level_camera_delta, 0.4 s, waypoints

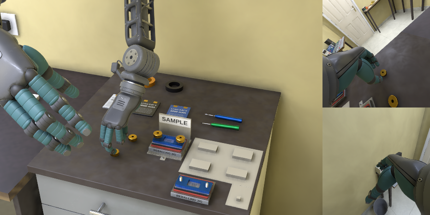R -112 304 485, 68 72 11, 25 -10 -96, 96, tips 15 -12 123, 21 106 124, 4 106 125, -13 107 122. L -120 701 949, 0 100 0, 50 0 86, 34, tips 15 -22 125, 24 -71 125, 6 -72 125, -10 -40 66. Base. Camera 1547, 0 53 85, 100 1 0

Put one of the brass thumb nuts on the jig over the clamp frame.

R500500500 L492529505500500500501t500500499i500500500m500500500r500500500 B500500500
